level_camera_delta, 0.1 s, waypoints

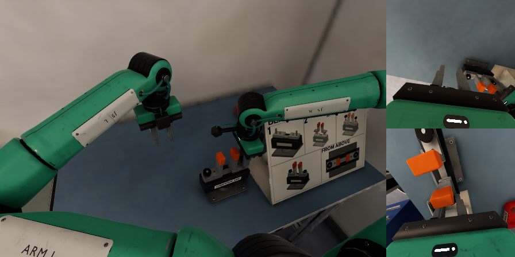R 159 527 398, 7 100 2, -23 0 97, 24. L -93 416 387, 1 100 -2, 90 0 43, 30. Base. Camera 648, -1 70 72, 100 2 0

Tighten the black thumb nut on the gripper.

R501500500500553500476 L501500500 B500500500
